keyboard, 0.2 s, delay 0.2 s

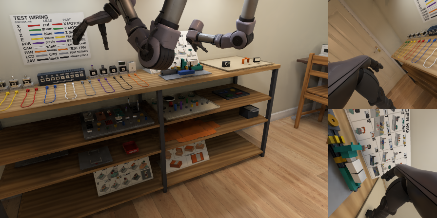R 243 231 1541, 58 75 31, -47 -1 88, 96, tips 15 -12 123, 25 101 126, 5 106 126, -11 40 66, -27 38 59. L -297 95 918, -24 97 -10, 96 25 15, 96, tips 15 12 123, 26 -105 124, 5 -106 125, -16 -106 122, -40 -102 103. Base. Camera 1236, -2 39 92, 100 5 0

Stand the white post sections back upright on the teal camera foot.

B 18 25 -1.4
